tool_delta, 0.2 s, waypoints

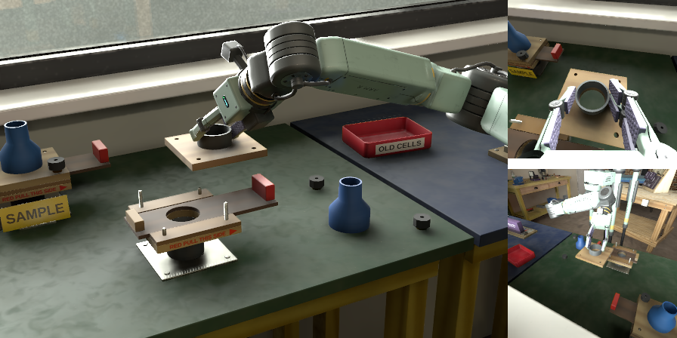R -69 393 1073, -47 63 62, 80 0 60, 55. Camera 542, -1 40 92, 100 2 0

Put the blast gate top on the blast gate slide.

R470422447498499501492
